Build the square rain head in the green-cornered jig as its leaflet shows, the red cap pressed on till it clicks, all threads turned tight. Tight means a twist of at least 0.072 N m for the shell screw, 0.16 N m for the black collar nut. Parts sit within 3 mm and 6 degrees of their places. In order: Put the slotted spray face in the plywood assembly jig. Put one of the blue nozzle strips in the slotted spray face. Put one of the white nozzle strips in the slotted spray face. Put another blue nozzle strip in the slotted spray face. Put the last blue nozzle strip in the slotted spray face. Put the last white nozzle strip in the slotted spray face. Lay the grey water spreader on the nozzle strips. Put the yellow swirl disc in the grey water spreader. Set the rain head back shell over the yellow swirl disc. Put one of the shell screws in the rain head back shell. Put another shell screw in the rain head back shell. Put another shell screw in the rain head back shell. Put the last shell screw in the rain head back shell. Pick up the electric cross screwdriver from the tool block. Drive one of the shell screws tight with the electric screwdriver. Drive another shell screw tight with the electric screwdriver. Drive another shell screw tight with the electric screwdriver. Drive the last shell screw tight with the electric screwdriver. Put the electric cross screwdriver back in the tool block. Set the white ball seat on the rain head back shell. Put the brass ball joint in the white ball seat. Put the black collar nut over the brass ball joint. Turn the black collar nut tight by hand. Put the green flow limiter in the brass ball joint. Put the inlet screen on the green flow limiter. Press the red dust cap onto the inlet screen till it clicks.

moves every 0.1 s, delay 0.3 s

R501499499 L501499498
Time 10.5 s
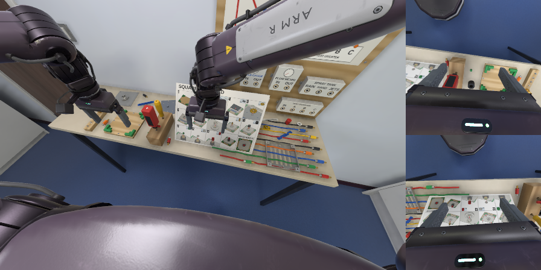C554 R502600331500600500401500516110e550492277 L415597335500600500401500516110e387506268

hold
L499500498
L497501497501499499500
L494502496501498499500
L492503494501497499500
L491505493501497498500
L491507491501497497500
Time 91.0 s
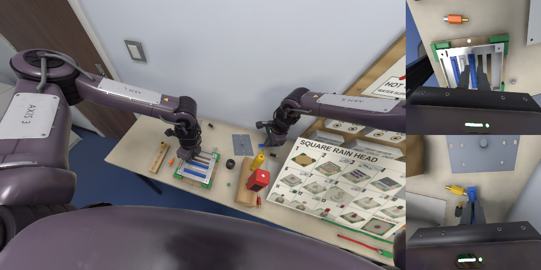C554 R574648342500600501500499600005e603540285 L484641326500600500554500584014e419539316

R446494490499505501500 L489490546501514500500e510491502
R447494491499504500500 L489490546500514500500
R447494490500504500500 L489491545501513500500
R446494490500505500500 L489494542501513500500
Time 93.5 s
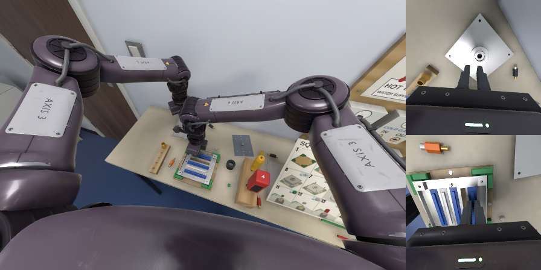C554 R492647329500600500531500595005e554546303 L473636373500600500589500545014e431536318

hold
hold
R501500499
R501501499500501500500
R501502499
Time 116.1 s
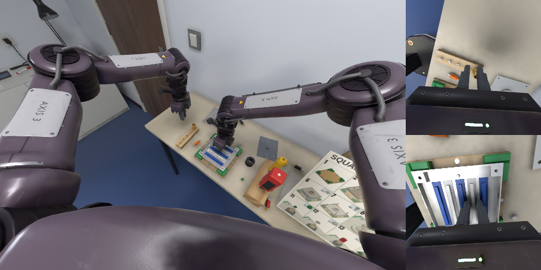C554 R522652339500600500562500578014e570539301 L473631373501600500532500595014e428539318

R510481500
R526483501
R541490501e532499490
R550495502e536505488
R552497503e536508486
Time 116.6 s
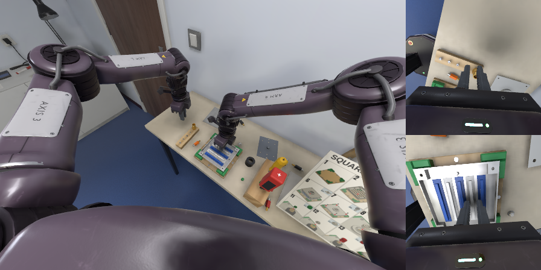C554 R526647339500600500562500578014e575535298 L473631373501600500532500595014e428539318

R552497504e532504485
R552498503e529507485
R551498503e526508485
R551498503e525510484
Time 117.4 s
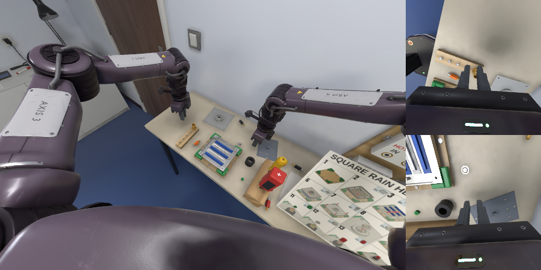C554 R569645342500600500562501578014e603539284 L473630373501600500532500595014e427539318

R517512501
R505517499
R499511499
R499503499
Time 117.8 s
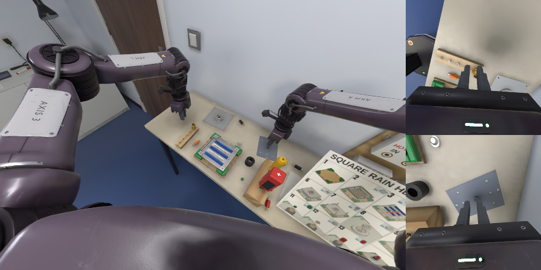C554 R585647344500600500562501578014e607544281 L473631373500600500532500595014e427539318

R499499499
hold
hold
hold
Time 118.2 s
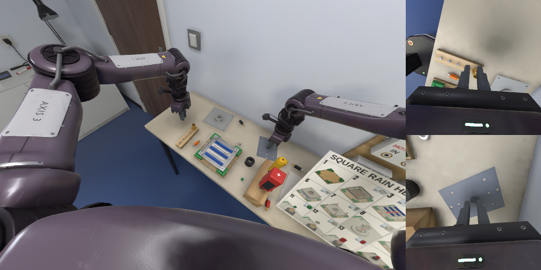C554 R586651344500600499562500578014e607545282 L473631373500600500532500595014e427539318

R499499499
R498499499
hold
hold
hold
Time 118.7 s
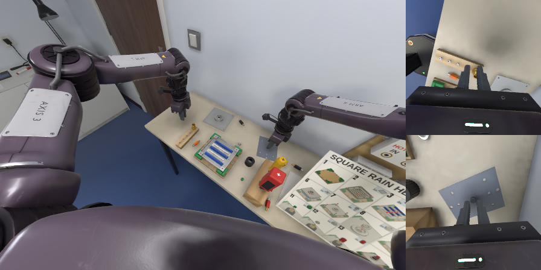C554 R586651344500600499562500578014e607545282 L473631373500600500532500595014e427539318

R499499499501500500512
hold
hold
hold
hold
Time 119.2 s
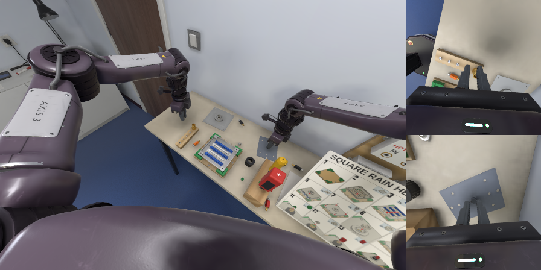C554 R585651344500600500562500578016e607545282 L473631373500600500532500595014e427539318

R500499498
R500503498
R500510499500501500500
R499514499
R499512499
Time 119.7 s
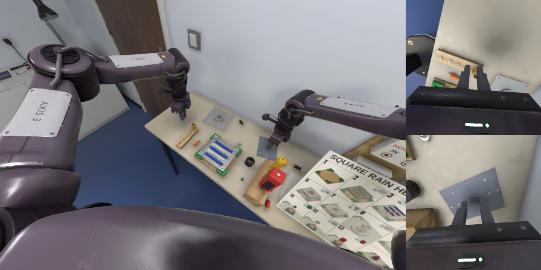C554 R585652344500600500562500578026e607545282 L473631373500600500532500595014e427539318

R499508499
hold
hold
hold
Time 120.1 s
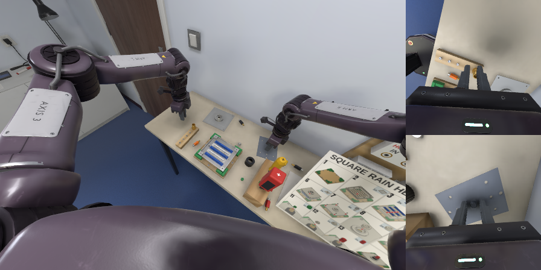C554 R585657344500600500563500578026e606548283 L473631373500600500532500595014e427539318

R500499499500500500474
hold
hold
hold
hold
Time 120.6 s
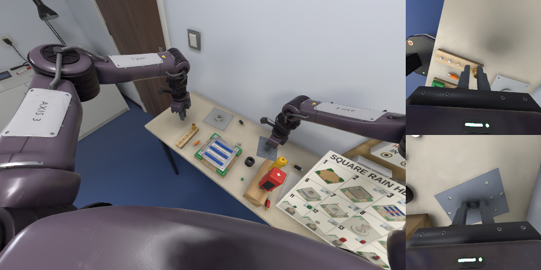C554 R585657344500600500563500578026e606548283 L473631373500600500532500595014e427539318

hold
R499493499
R499482499
R496471498501499500500
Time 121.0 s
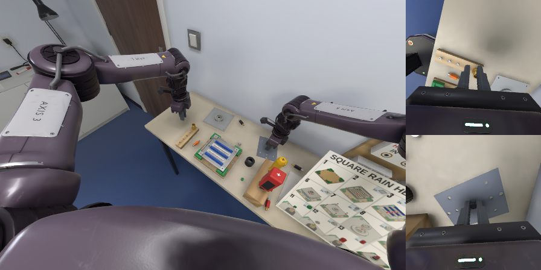C554 R585657344500600500563500578013e606548283 L473631373500600500532500595014e427539318

R489464497500498500500
R478466495499494500500
R464474494500487500500
R455481493500482500500
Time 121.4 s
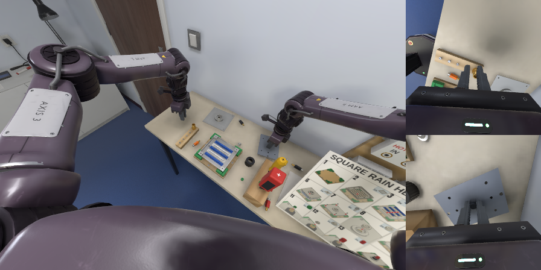C554 R584649343500600501562499578013e608543280 L473631373500600500532500595014e427539318

R452485493499481499500
R451488493500481500500
R451490492500481500500e477491516
R451491492500481500500
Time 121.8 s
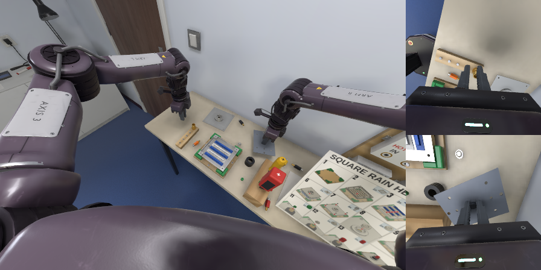C554 R568638341500600500545500590013e603538284 L473631373500600500532500595014e427539318

R452491492500481500500
R452493491500481501500
R453495492500481501500
R455498493500481500500
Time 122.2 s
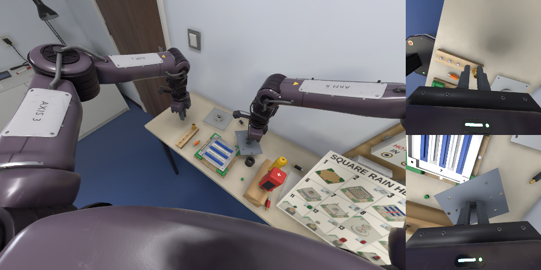C554 R547634339500600500517500599013e593534290 L473631373500600500532500595014e427539318

R459502493500481500500
R468509494500481500500
R480518496500481500500
R490523498500481501500
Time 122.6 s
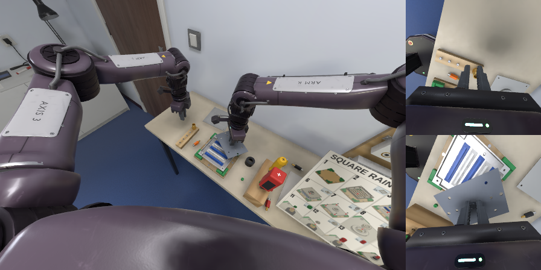C554 R527632336500600500487500599013e581533296 L473631373501600500532500595014e428539318

R497523498500481501500
R501520499500484500500
R501516499501487500500
R501510498501492500500
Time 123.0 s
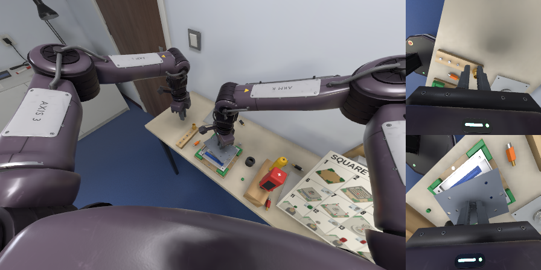C554 R519641334500600500459500591013e574537299 L473631373501600500532500595014e428539318

R501504498500497500500
hold
hold
hold
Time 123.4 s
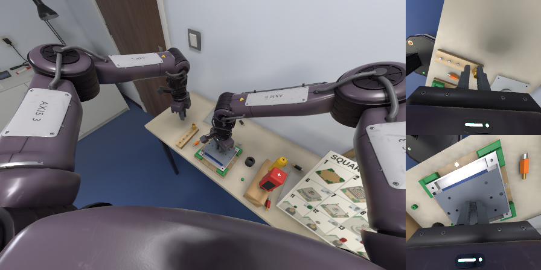C554 R519647334500600500444500583013e573539300 L473631373501600500532500595014e428539318

hold
R501499499
R502499499
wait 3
R500500498
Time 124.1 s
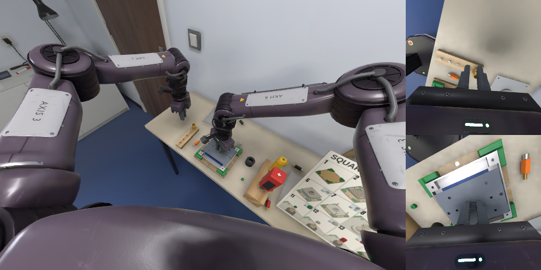C554 R519647334500600500444500583013e573539300 L473631373501600500532500595014e428539318

R500502498
R500503498
R500503499
R501504499
R501505499
hold
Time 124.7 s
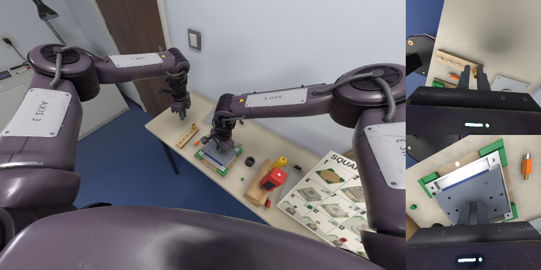C554 R519648334500600500445500583013e573540300 L473631373501600500532500595014e428539318

hold
hold
R501499498500500500510
hold
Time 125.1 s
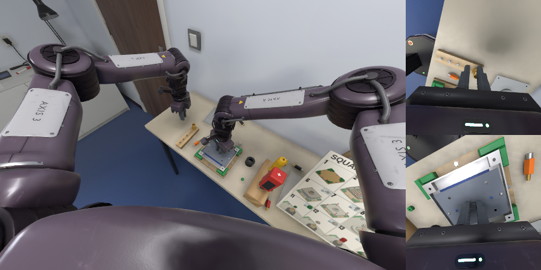C554 R519650334500600500444500583013e573540300 L473631373501600500532500595014e428539318

hold
R500500499
hold
hold
R502492499 L495496499
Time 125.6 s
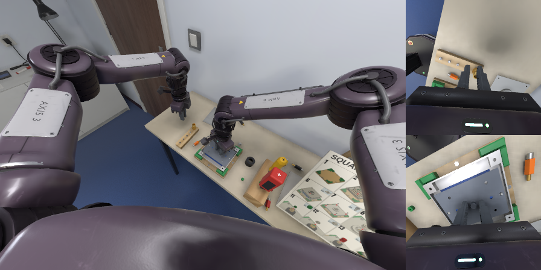C554 R519650334500600500445500583023e573540300 L473631373501600500532500595014e428539318

R504479499 L487489501
R511468499 L476485502
R521462498 L466487504
R529459497 L459489505
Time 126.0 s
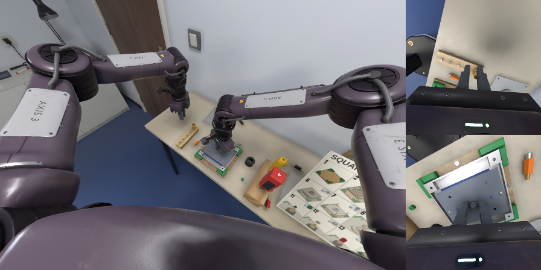C554 R520646334500600500444500583023e574538299 L470629374500600500532500595014e426538317

R532457497 L455490506
R530455494e523472479 L453491507
R524452489 L453493507
R516451482 L454494506
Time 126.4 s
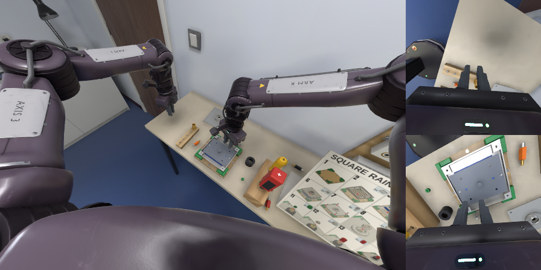C554 R531628334500600500444500583023e585527293 L453624377501600500532500595014e417535314

R507452476 L457496505e493498496
R499455472e504470478 L462500504500500501500
R494458470e499469478 L471504503
R492465471e497472479 L482506502
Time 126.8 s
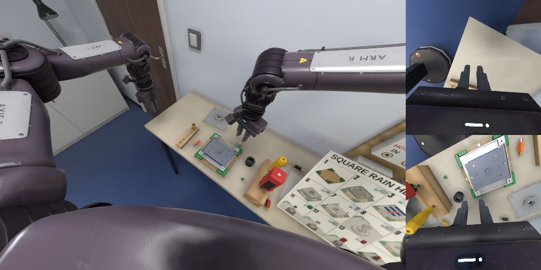C554 R538607327500600500444500583023e594515282 L433622380501600500532500595014e410534311

R493475475e497480483 L492503500
R496485482e498489490
R499494491
hold
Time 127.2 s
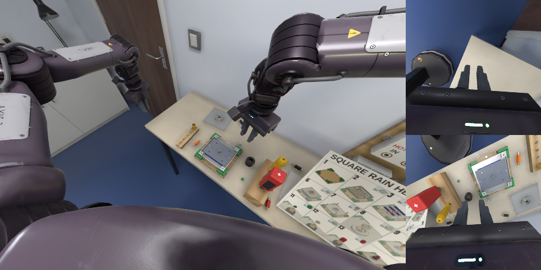C554 R535592316500600500444500583023e595503272 L424624382500600500532500595014e409536311

hold
hold
L501499498
hold
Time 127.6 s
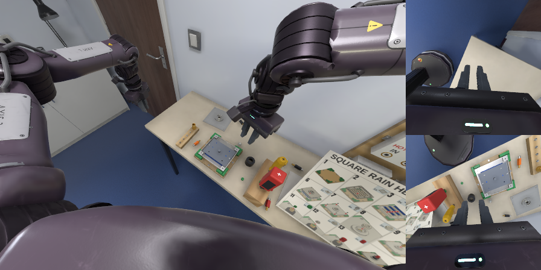C554 R534591314500600500445500583023e594502271 L424624382500600500532500595014e409535311

R500499497
hold
hold
R501500499
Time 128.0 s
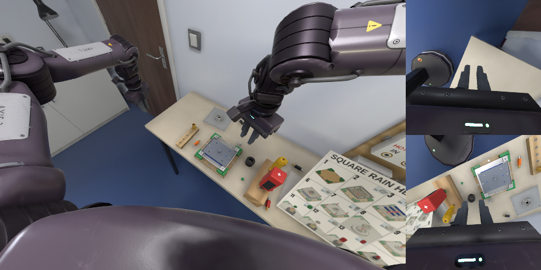C554 R534591313500600500445500583023e594502271 L424624382500600500532500595014e409535311

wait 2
B499495497
B496487490
B493477483
B491467476
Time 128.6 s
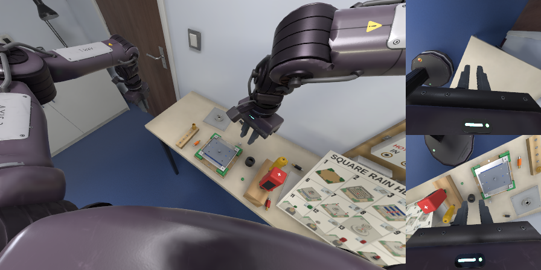C554 R534591313500600500444500583023e595502271 L424624382500600500532500595014e410535310

B488459469
B485452464
B483446460
B482442457
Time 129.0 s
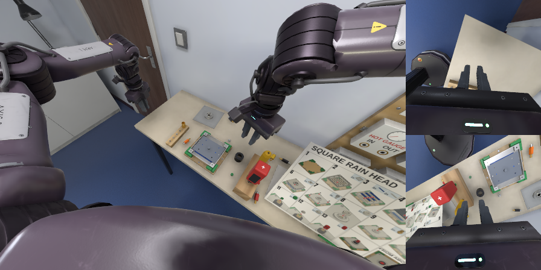C554 R535591313500600500444500583023e596502270 L425624381500600500532500595014e410535310

B481439453
B480437452
B480436451
B480436452
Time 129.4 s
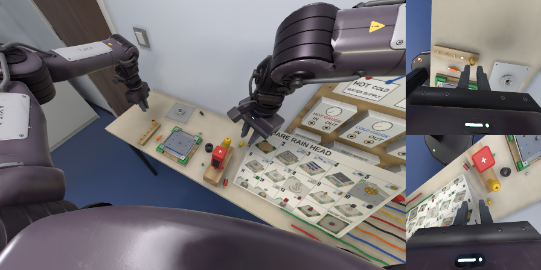C554 R535591313500600500445500583023e595502270 L424624381500600500532500595014e409535310

B480438454
B481442456
B483447459
B486454465
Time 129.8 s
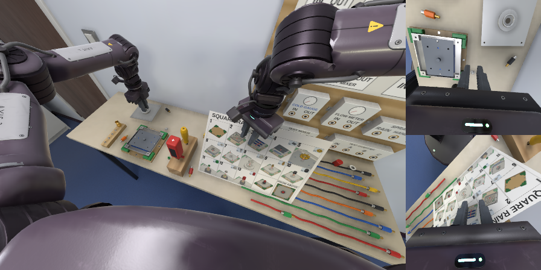C554 R534591313500600500445500583023e594502271 L423623381500600500532500595014e408535310

B489461471
B491469476
B493477483
B496486490
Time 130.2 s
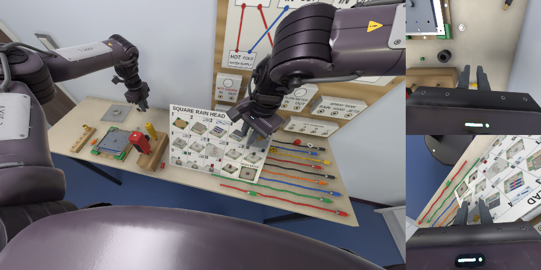C554 R534591314499600500445500583023e593502272 L423623382500600500532500595014e408536311

hold
hold
hold
hold
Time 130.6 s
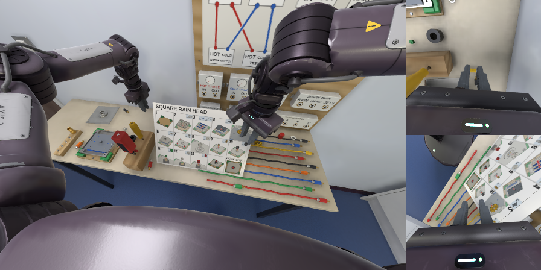C554 R534591314500600500444500583023e593502272 L423623382500600500532500595014e408536311

hold
hold
hold
hold
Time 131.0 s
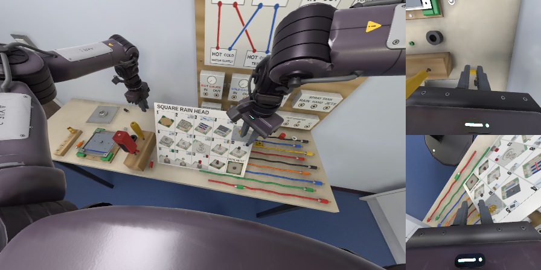C554 R534591313500600500444500583023e595502271 L424624382500600500532500595014e410535310

hold
R503487499500506500530
R509476500500512500500e500489487
R522480503500513500500e504488482
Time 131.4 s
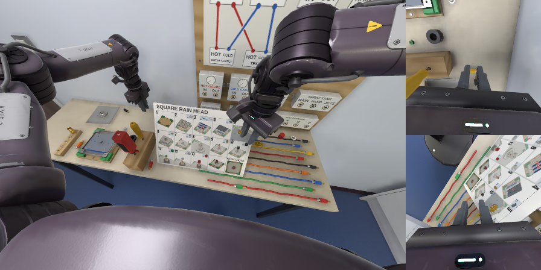C554 R534591313500600500445500583023e594502271 L424624382500600500532500595014e409535311

R536492507500513500500e512498485
R543509510500514500500e518509491 L502498498
R545523512500514500500e518515497
R542529515500514500500
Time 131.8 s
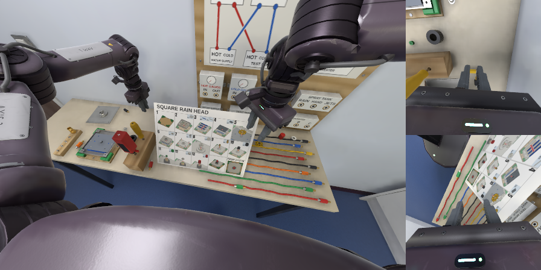C554 R543584316500600500461500592053e598499264 L424624382500600500532500595014e409535311

R537529519501514499500
R532530524501513499500e506521516
R527530529500513500500
R522530534500514500500
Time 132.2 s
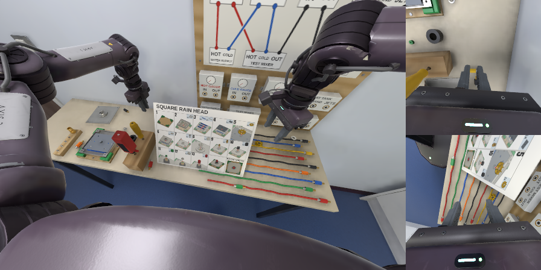C554 R561595323500600500482500598053e604506264 L424623382500600500532500595014e409535311

R518530537501514499500
R514533536501513499500e488525531
R511537533501512500500e491534530
R509542525501511500500e492535526 L500499498
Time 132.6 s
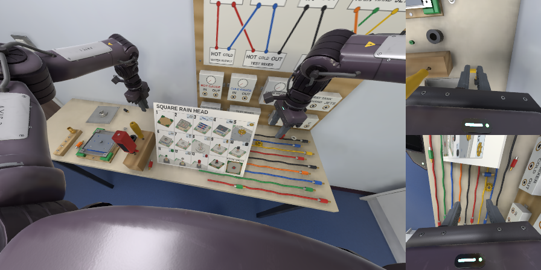C554 R571609338500600499503501600053e603514274 L424623382500600500532500595014e409535310

R507546517501510500500e493537522
R503547509e495536517
R500546503e495532513
R498541500
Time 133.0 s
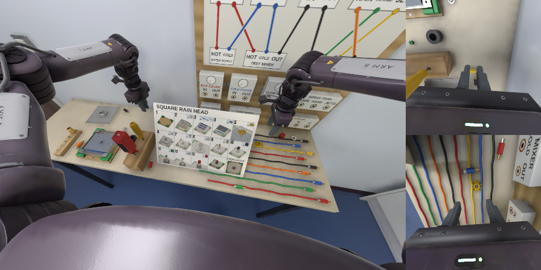C554 R576627349500600499520501598053e600529284 L424623381500600500532500595014e409535310

R499535499501500500500
R499528499
R500521499e496521505
R500511499e500517502
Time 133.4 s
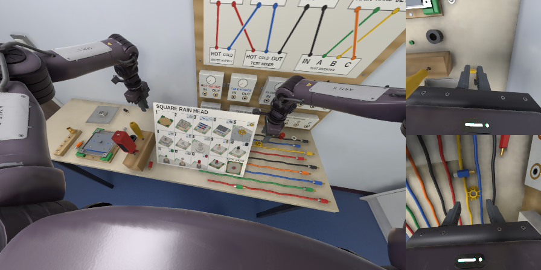C554 R576646350500600500521500598053e599540288 L424623381500600500532500595014e409535310

R501503498e498506502
Re498502502
hold
hold
